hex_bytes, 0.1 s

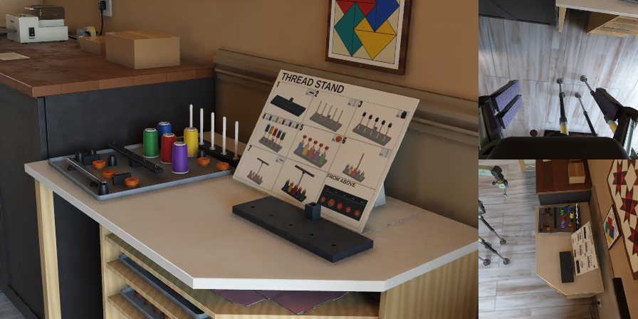R -715 245 1463, 0 100 0, 70 0 -71, 120. Base. Camera 538, 1 30 95, 100 -2 0

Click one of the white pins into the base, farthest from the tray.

80080080080080080000189E77B7FD
